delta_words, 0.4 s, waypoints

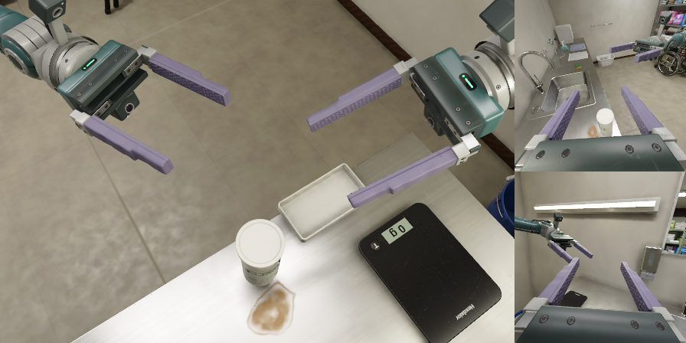R -64 314 202, 83 -12 -55, -55 0 -83, 80. L 81 336 180, -87 34 -35, -37 0 93, 80. Camera 736, 0 90 44, 100 0 0

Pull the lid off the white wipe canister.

R down 102 L left 1 down 100 tipaway 0
